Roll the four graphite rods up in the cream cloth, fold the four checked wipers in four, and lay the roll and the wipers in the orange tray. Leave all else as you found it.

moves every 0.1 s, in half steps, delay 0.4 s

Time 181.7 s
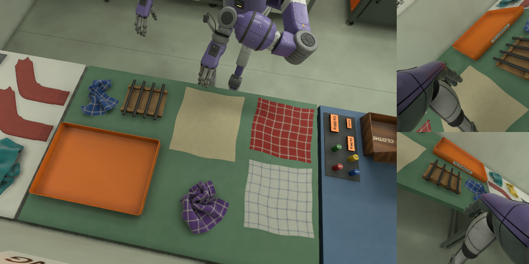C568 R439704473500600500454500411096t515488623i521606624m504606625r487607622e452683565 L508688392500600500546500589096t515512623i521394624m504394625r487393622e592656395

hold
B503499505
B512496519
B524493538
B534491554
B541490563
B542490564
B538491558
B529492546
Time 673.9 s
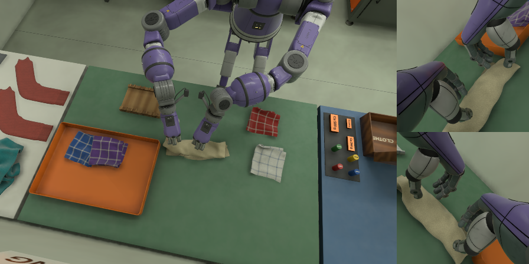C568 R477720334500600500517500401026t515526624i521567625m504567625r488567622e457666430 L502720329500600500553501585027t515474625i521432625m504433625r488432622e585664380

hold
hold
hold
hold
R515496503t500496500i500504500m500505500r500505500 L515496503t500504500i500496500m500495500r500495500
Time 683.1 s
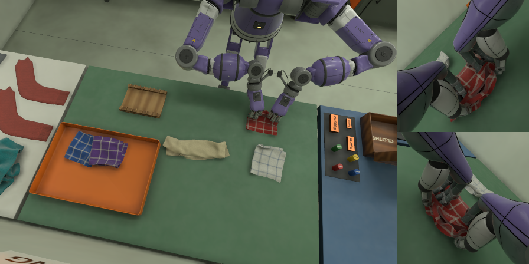C568 R567736369500600495518495402009t515533625i522558627m504557626r488552622e487687409 L588736365498600495553505585009t515467625i521443626m504444626r488448622e675669398

Rt499503499i500497499m501498499
Rt499508497i500493498m501497498
R497506500t500512496i499490498m501495498 L503506500i499508497
R497506500t500515495i499489497m500494498
hold
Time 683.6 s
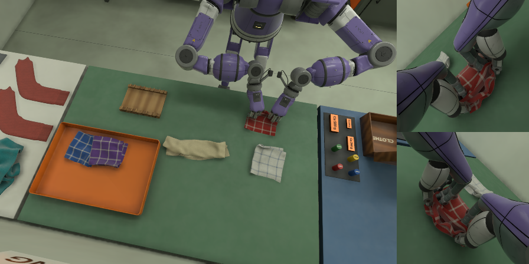C568 R567736369500600495518495402002t516537625i521556626m504552626r488547622e487687409 L588736365499600495553505585004t516464625i522445626m504446625r487451621e675669398

hold
hold
hold
hold
hold
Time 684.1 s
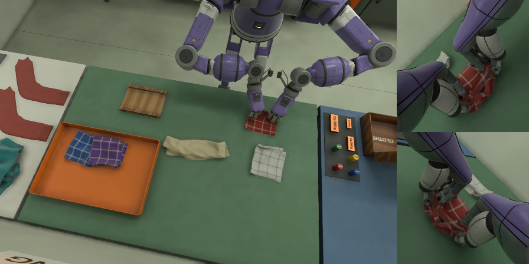C568 R567736369500600495518495402000t517538625i522554626m504552626r488547622e487687409 L588736365499600495553505585004t515464625i522445626m504446625r487451621e674669398

R497502500 L503502500
R496498499 L504498498
R496492499 L504492498
R497484498 L502484497
R498476496 L502478497
R498472496502500501500 L502472497
R498470499 L502470497503500500500
R500470497 L501470496
R500474497 L501474496
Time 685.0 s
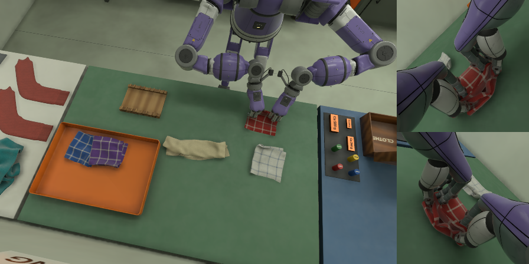C568 R566733368499600496517496402000t517538625i522554626m503551626r488547622e487686408 L588733364499600495553504585002t515462624i522445626m504446625r487451622e675668398

R500478497 L501478498
R498484499 L501484498
R498490499502500501500 L501490498
R498494499
R500498500
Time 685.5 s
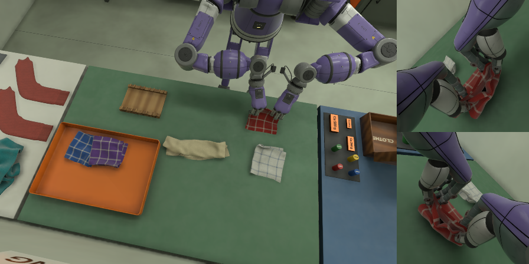C568 R566726368499600496517497402000t517538625i522554626m503551626r488547622e487683406 L588726364499600496553504585002t515462624i522445626m504446625r487451622e676665398

hold
hold
L500500500
hold
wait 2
R500494500e498490496 L502494501
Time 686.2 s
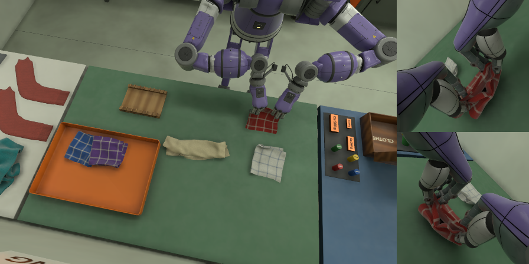C568 R566724368499600497517497402000t517538625i522554626m503551626r488547622e488682406 L588724363499600497553503585002t515462624i522445626m504446625r487451622e676664398

R500488500 L500488500
R500480500 L501480498
R498474499 L500474497
R500466497500498497500 L500466497
R499460494 L498460496501502498500
R499456492 L499454494e499472494
R500450490 L497452490
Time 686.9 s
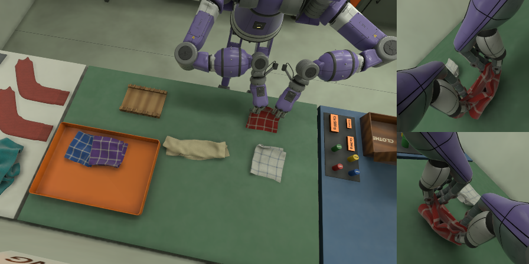C568 R566720367499600497518497402000t517538625i522554626m503551626r488547622e488680404 L588720363499600497553503585002t515462624i522445626m504446625r487451622e676663397

R498452489 L498452489
R496454488500498500500 L495454487
R493452483e497466490 L493452483500502500500
R490452479 L489454478
R486454471 L486454471
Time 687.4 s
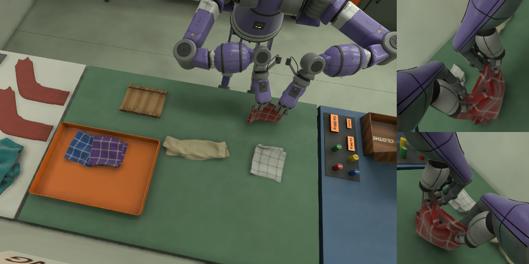C568 R566708365500600497518497402000t517538625i522554626m503551626r488547622e487674402 L587708361500600497554503584002t515462624i521445626m504446625r487451622e676657396

R482456466 L482456466
R479462463 L479462463
R478468462 L480468462
R478478462 L480478462e476486478
R478484462 L478484462e472484478
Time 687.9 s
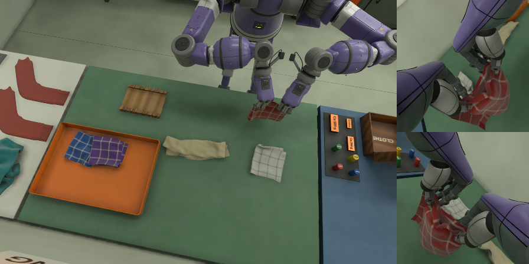C568 R563696358500600497519497402000t517538625i522554626m503551626r488547622e486666401 L584696354500600497554503584002t515462624i521445626m504446625r487451622e672652392

R475490463 L475490463
R473492462 L475492463
R473496462 L475496463
R471492461 L473494462
R469492461 L470494459
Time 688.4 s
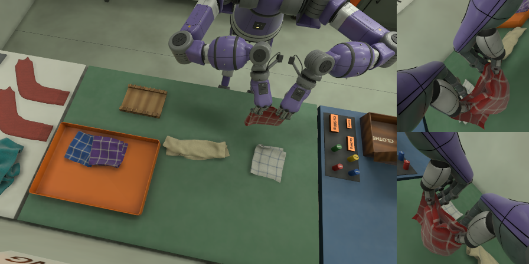C568 R557691348500600497519497402000t517538625i522554626m503551626r488547622e484663401 L578691344500600497554502584002t515462624i521445626m504446625r487451622e665649386

R467494460e490488503 L468494458
R466496462 L467496460
R464496460 L465496459
R463496459 L465496459
R460496455 L464496458e457490482
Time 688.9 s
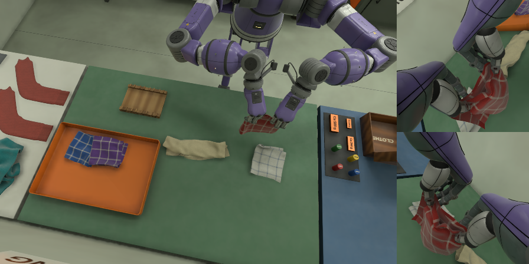C568 R550690339500600497519497402000t517538625i522554626m503551626r488547622e482661402 L571690335500600497554502584002t515462624i521445626m504446625r487451622e656649381

R463498459 L465498459e454492482
R468498465 L468498463
R473500472 L475500470
R478500475 L478500475
R483500483 L484500481
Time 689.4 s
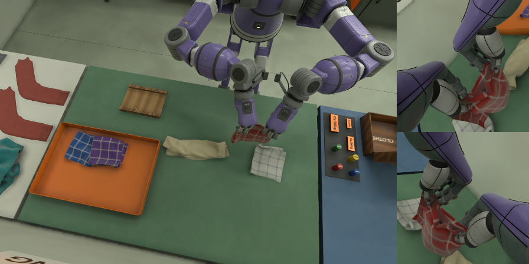C568 R540689328500600497519497402000t517538625i522554626m503551626r488547622e481660403 L562689324500600497554502584002t515462624i521445626m504446625r487451622e645648375

R486500488 L489500488
R493500493 L495500494
hold
L500500500
hold
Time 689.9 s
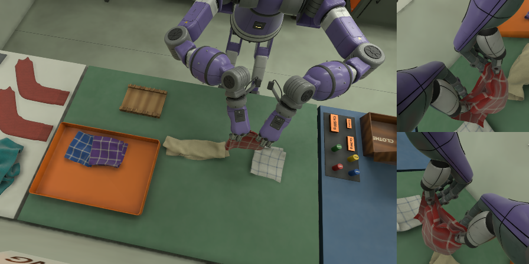C568 R535689323500600497519497402000t517538625i522554626m503551626r488547622e481660402 L556689318500600497554503584002t515462624i521445626m504446625r487451622e638648373

hold
hold
hold
hold
hold
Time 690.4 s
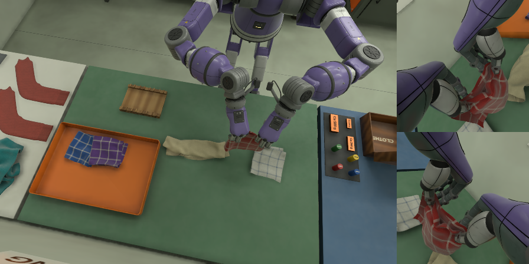C568 R535689322500600497519497402000t517538625i522554626m503551626r488547622e481660402 L556689318500600497554503584002t515462624i521445626m504446625r487451622e637648373

B501498500
B502496500
R497500500 B503492500
B504489500
B506485501
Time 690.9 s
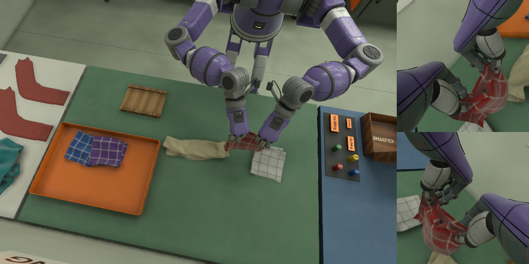C568 R535689322500600497519497402000t517538625i522554626m503551626r488547622e481660402 L556689318500600497554503584002t515462624i521445626m504446625r487451622e637648373

B508483501
B509480501
B509477500
B510474500
B512472500
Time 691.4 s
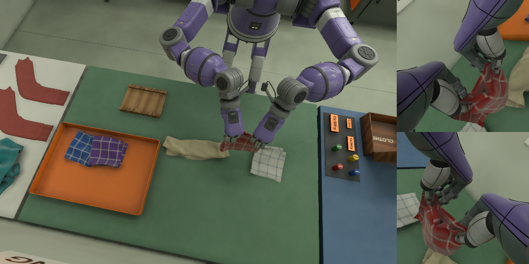C568 R528689321500600497519497402000t517538625i522554626m503551626r488547622e474660401 L550689317500600497554503584002t515462624i521445626m504446625r487451622e631648372

B513469501
B514467501
B515465501
B515463501
B516461501
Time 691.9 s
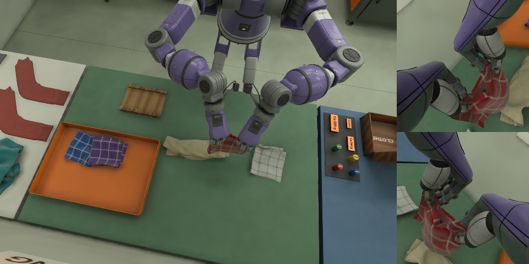C568 R514689318500600497519497402000t517538625i522554626m503551626r488547622e460660398 L535689314500600497554503584002t515462624i521445626m504446625r487451622e616648369

B516461501
B517460501
B517460501
B517460501
B517458501
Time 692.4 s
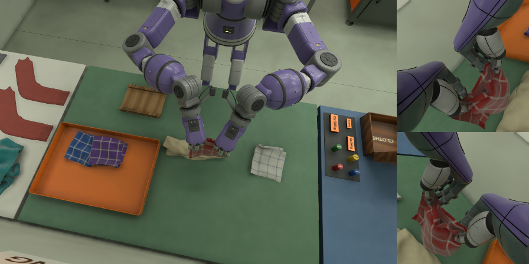C568 R494689313500600497520497402000t517538625i522554626m503551626r488547622e440660393 L515689309500600497554503584002t515462624i521445626m504446625r487451622e596648365

B517458501
B517459501
B517460501
B517461501
B516462501
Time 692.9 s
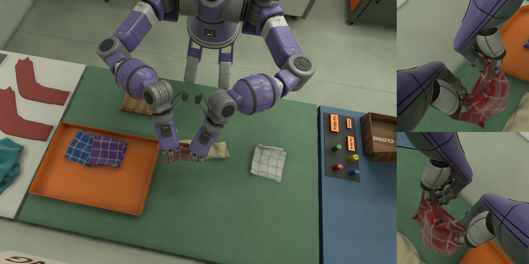C568 R469689308500600497520497402000t517538625i522554626m503551626r488547622e417660388 L491689304500600497553503584002t515462624i521445626m504446625r487451622e574648360

B515463501
B514465501
B514468501
B513470501
B512472501
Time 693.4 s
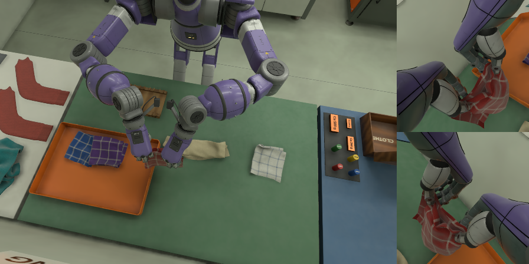C568 R449689303500600497520497402000t517538625i522554626m503551626r488547622e396660383 L470689299500600497553503585002t515462624i521445626m504446625r487451622e553648356

B511474500
B510476500
B508479500
B507482501
B506486501
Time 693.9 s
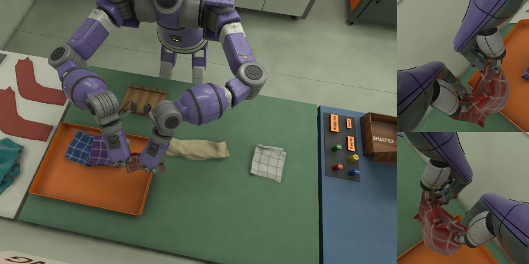C568 R435689300500600497521497402000t517538625i522554626m503551626r488547622e380660379 L456689296500600497553503585002t515462624i521445626m504446625r487451622e537648352

B505489501
B503492500
B502495500
hold
hold
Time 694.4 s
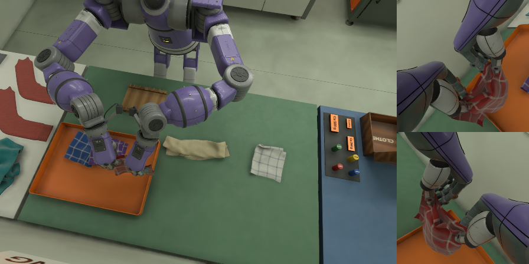C568 R426689297500600497521497402000t517538625i522554626m503551626r488547622e371660376 L447689294500600497553503585002t515462624i521445626m504446625r487451622e528648350

hold
L500500500
hold
hold
hold
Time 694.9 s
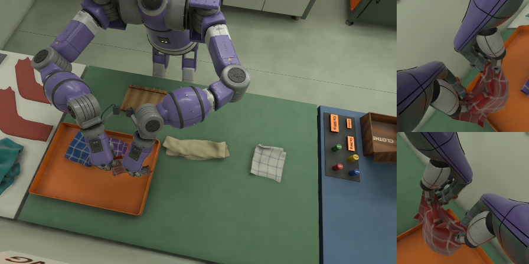C568 R425689297500600497521497402000t517538625i522554626m503551626r488547622e370660376 L446689293500600497553503585002t515462624i521445626m504446625r487451622e526648350

R499500504 L499500504
R499500509 L499500509
R497500515 L500500514
R498500520 L499500519
R497500525 L497500525
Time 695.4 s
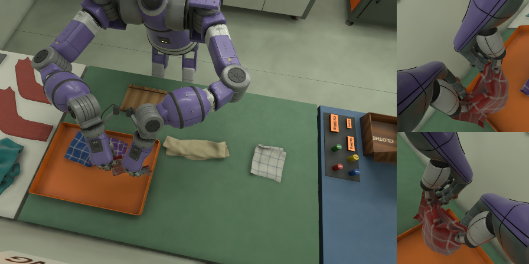C568 R425689298500600497521497402000t517538625i522554626m503551626r488547622e369660376 L446689294500600497553503585002t515462624i521445626m504446625r487451622e526648350

R497500529 L497500529
R496500534500502500500 L496500534500502500500
R498500538 L495500538
R496500541 L496500541
R496500541 L496502541
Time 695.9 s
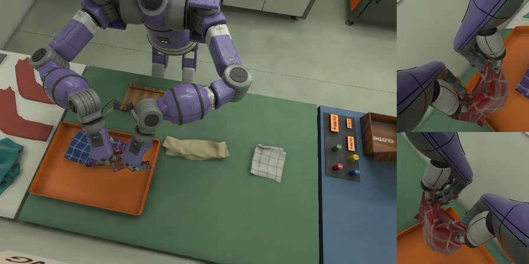C568 R424689303500600496521497402000t517538625i522554626m503551626r488547622e366661379 L445689299500600497553503585002t515462624i521445626m504446625r487451622e528648350

R496500541 L496502541
R499502540502500501500 L499502540500502500500e508494503
R499502540 L499500540
R499502540 L499500540
R499500540e481494516 L499500540
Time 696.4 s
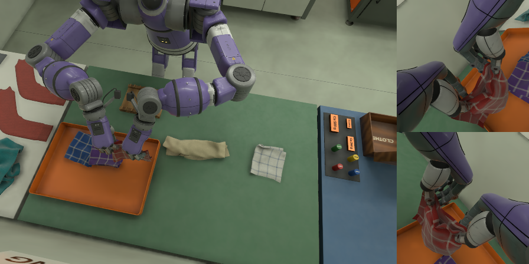C568 R423689313500600496520496402000t517538625i522554626m503551626r488547622e360662384 L444689309500600496553503584002t515462624i521445626m504446625r487451622e531649351

R500500539 L497502539
R499502540 L499502540
R499502540 L500502542
R498504545 L501504544
R500504546 L500506546e502496501
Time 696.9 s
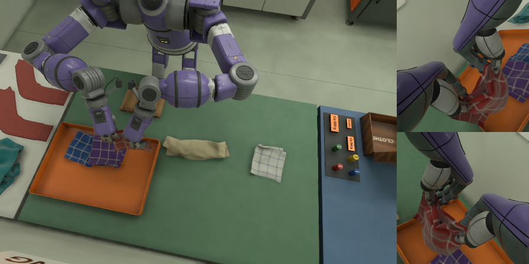C568 R423689324499600496520496402000t517538625i522554626m503551626r488547622e356662388 L444689320499600496554504584002t515462624i521445626m504446625r487451622e533648352

R500508546 L500508546e497496500
R500510546 L500508546e500496500
R502512543 L500510542
R502510536 L501510537
R501512530 L501514530
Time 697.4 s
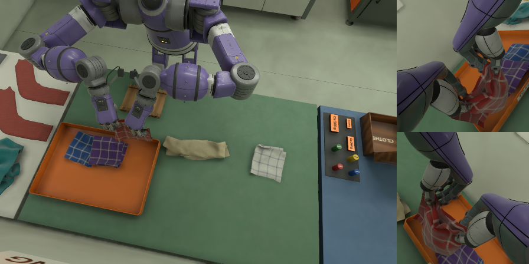C568 R423691337499600496520496402000t517538625i522554626m503551626r488547622e352662393 L444691333499600496554504584002t515462624i521445626m504446625r487451622e534648352

R502516526 L502518526
R503526519 L503528519
R502534514 L502534514
R501526508 L501524508
R500510503
